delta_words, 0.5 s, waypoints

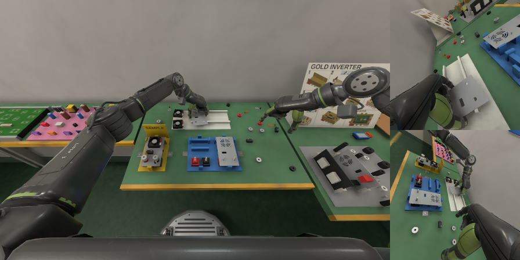R 298 355 322, 0 100 -1, -82 0 57, 58, tips 15 -3 124, 15 97 125, 6 43 74, -9 40 66, -21 39 60. L 17 484 506, 0 100 0, -98 0 -18, 48, tips 15 -3 124, 15 -87 125, 7 -44 72, -10 -40 64, -22 -40 58. Base. Head 0 50. Camera 500, 0 77 64, 100 0 0

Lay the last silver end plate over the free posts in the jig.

R right 0 close 1t500500500i500501500m500500499r500500499l500500500 L right 1 up 21 near 11 close 15t500497500i500503500m500500498r500500499l500500499 B500500500
